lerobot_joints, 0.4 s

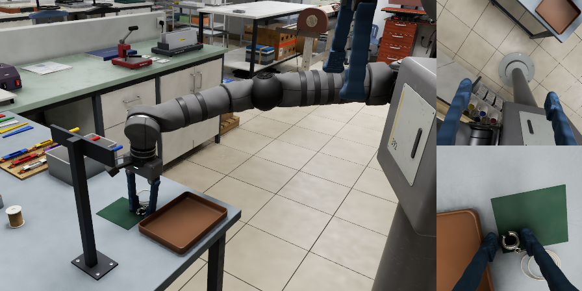R joints 83 1 -97 36 -116 92 -56, 703 -47 17, 5 2 -100, 90 -43 4, 40. L joints 138 43 -81 112 -96 145 -153, 293 174 477, 0 0 -100, 5 -100 0, 124. Camera 414 756 631, 10 -89 -44, -99 -13 4
{"right_j1.pos": 83.5, "right_j2.pos": 1.1, "right_j3.pos": -97.2, "right_j4.pos": 36.3, "right_j5.pos": -116.2, "right_j6.pos": 92.1, "right_j7.pos": -56.1, "right_grip.pos": 32, "left_j1.pos": 138.1, "left_j2.pos": 43.1, "left_j3.pos": -81.3, "left_j4.pos": 111.5, "left_j5.pos": -96.2, "left_j6.pos": 144.6, "left_j7.pos": -153.2, "left_grip.pos": 100}

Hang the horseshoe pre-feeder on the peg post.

{"right_j1.pos": 83.2, "right_j2.pos": -2.5, "right_j3.pos": -98.9, "right_j4.pos": 30.1, "right_j5.pos": -116.1, "right_j6.pos": 93.9, "right_j7.pos": -60.7, "right_grip.pos": 33, "left_j1.pos": 138.0, "left_j2.pos": 43.1, "left_j3.pos": -81.3, "left_j4.pos": 111.5, "left_j5.pos": -96.2, "left_j6.pos": 144.5, "left_j7.pos": -153.2, "left_grip.pos": 100}
